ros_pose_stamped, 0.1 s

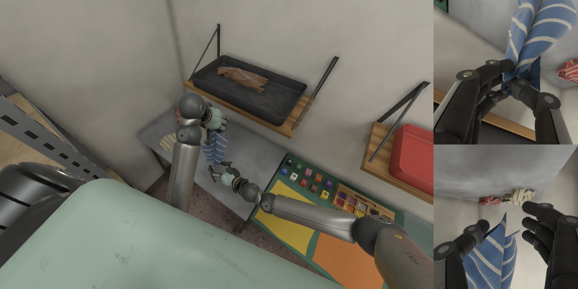R 463 169 111, 43 79 -44, -89 46 -3, 44, tips 0 -32 145, 23 30 147, 0 30 146, -23 30 147. L 534 193 341, 55 -13 -83, -18 94 -27, 0, tips 0 7 145, 23 1 145, 0 -10 148, -23 0 145. Base. Head 23 54. Camera 121 28 829, 53 22 -81, 39 -92 0
right_pose: {position: {x: 0.4631, y: 0.1685, z: 0.1113}, orientation: {x: -0.447, y: 0.720, z: 0.263, w: 0.462}}
right_gripper: {position: 0.0443}
right_thumb: {thumb_x: 0.0000, thumb_y: -0.0319, thumb_z: 0.1449}
right_index: {index_x: 0.0230, index_y: 0.0303, index_z: 0.1467}
right_middle: {middle_x: 0.0000, middle_y: 0.0302, middle_z: 0.1465}
right_ring: {ring_x: -0.0230, ring_y: 0.0304, ring_z: 0.1468}
left_pose: {position: {x: 0.5342, y: 0.1926, z: 0.3414}, orientation: {x: -0.128, y: 0.947, z: -0.107, w: 0.274}}
left_gripper: {position: 0.0000}
left_thumb: {thumb_x: 0.0000, thumb_y: 0.0074, thumb_z: 0.1447}
left_index: {index_x: 0.0230, index_y: 0.0007, index_z: 0.1451}
left_middle: {middle_x: 0.0000, middle_y: -0.0100, middle_z: 0.1484}
left_ring: {ring_x: -0.0230, ring_y: -0.0001, ring_z: 0.1448}
base: {forward: 0.0000, left: 0.0000, turn_left: 0.000}
head: {pan: 0.397, tilt: 0.950}

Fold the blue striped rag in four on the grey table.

right_pose: {position: {x: 0.4678, y: 0.1766, z: 0.1127}, orientation: {x: -0.447, y: 0.720, z: 0.262, w: 0.461}}
right_gripper: {position: 0.0445}
right_index: {index_x: 0.0230, index_y: 0.0299, index_z: 0.1466}
right_middle: {middle_x: 0.0000, middle_y: 0.0301, middle_z: 0.1465}
right_ring: {ring_x: -0.0230, ring_y: 0.0301, ring_z: 0.1468}
left_pose: {position: {x: 0.5344, y: 0.1923, z: 0.3414}, orientation: {x: -0.128, y: 0.947, z: -0.107, w: 0.274}}
left_thumb: {thumb_x: 0.0000, thumb_y: -0.0024, thumb_z: 0.1401}
left_index: {index_x: 0.0230, index_y: 0.0024, index_z: 0.1438}
left_middle: {middle_x: 0.0000, middle_y: 0.0011, middle_z: 0.1438}
left_ring: {ring_x: -0.0230, ring_y: 0.0005, ring_z: 0.1439}
base: {forward: -0.0001, left: 0.0001, turn_left: 0.000}
head: {pan: 0.395, tilt: 0.948}
